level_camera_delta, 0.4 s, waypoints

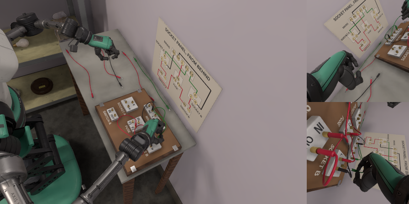R 122 802 404, 78 61 13, -16 -1 99, 0, tips 18 35 106, 19 53 107, 6 45 63, -10 42 56, -22 41 51. L -125 737 747, 30 95 2, -95 30 -7, 5, tips 17 -32 106, 18 -61 107, 7 -43 75, -10 -40 66, -22 -39 60. Base. Camera 900, 8 82 57, 99 -10 0

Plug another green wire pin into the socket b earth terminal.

R500506500500500500500t500506498i501494497m500499500r500500500l500500500 L500500500500500500499t500500500i500500500m500500500r500500500l501500500 B500500500
